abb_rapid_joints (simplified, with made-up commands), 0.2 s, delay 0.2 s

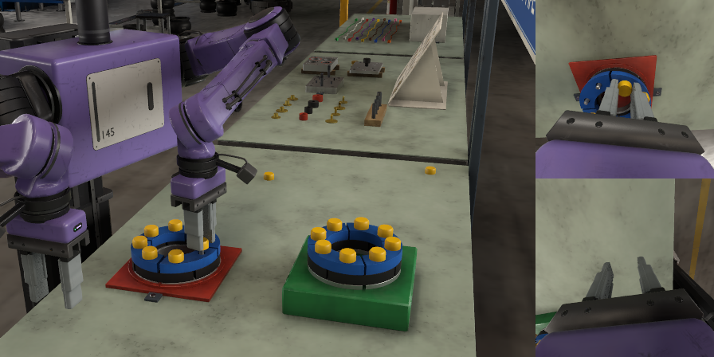R joints 120 94 67 120 51 119 61, 393 -415 114, 0 0 -100, -96 -26 0, 44. L joints 111 -4 71 86 88 86 63, 407 -120 81, 0 0 -100, 7 -100 0, 25. Torso joints 723. Base. Camera 1086 -916 595, -52 77 -36, 83 56 0
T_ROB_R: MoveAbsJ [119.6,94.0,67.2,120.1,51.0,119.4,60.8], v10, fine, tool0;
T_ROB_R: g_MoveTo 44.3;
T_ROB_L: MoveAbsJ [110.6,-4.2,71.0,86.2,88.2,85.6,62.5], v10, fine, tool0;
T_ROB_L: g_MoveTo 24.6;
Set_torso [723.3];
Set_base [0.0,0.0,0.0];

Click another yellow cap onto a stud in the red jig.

T_ROB_R: MoveAbsJ [119.6,94.0,67.2,120.0,51.0,119.4,60.8], v10, fine, tool0;
T_ROB_L: MoveAbsJ [109.0,-4.7,70.0,86.0,87.4,84.1,63.5], v40, fine, tool0;
T_ROB_L: g_MoveTo 0.0;
